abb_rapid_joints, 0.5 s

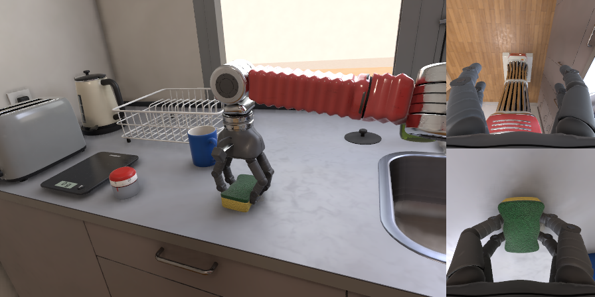R joints 37 65 -24 79 67 -97 5, 473 -585 20, 1 -1 -100, 100 -9 1, 43, tips 18 -29 146, 18 31 147, -18 31 147, -18 -29 147. L joints 113 9 -88 83 -70 97 -14, 470 -40 285, 0 0 -100, 0 -100 0, 126, tips 18 74 147, 18 -74 147, -18 -74 147, -18 74 147. Torso joints 477. Camera 255 -92 357, 42 -81 -40, -90 -42 -11
T_ROB_R: MoveAbsJ [36.6,64.6,-24.5,78.9,66.7,-97.1,5.2], vmax, fine, tool0;
T_ROB_R: g_MoveTo 43.3;
T_ROB_R: Set_thumb [18.4,-28.6,146.4];
T_ROB_R: Set_index [18.4,30.7,146.9];
T_ROB_R: Set_middle [-18.4,30.6,146.8];
T_ROB_R: Set_ring [-18.4,-28.8,146.6];
T_ROB_L: MoveAbsJ [112.6,8.7,-87.9,82.7,-70.4,97.5,-14.3], vmax, fine, tool0;
T_ROB_L: g_MoveTo 126.1;
T_ROB_L: Set_thumb [18.4,74.0,146.6];
T_ROB_L: Set_index [18.4,-74.0,146.6];
T_ROB_L: Set_middle [-18.4,-74.0,146.6];
T_ROB_L: Set_ring [-18.4,74.1,146.5];
Set_torso [476.6];

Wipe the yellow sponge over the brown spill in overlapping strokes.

T_ROB_R: MoveAbsJ [30.1,68.9,-21.8,82.8,70.5,-94.9,6.1], vmax, fine, tool0;
T_ROB_R: g_MoveTo 30.3;
T_ROB_R: Set_thumb [18.4,-27.2,146.7];
T_ROB_R: Set_index [18.4,26.2,146.9];
T_ROB_R: Set_middle [-18.4,26.8,145.8];
T_ROB_R: Set_ring [-18.4,-26.4,146.5];
T_ROB_L: MoveAbsJ [112.5,8.5,-87.9,82.5,-70.5,97.5,-14.4], vmax, fine, tool0;
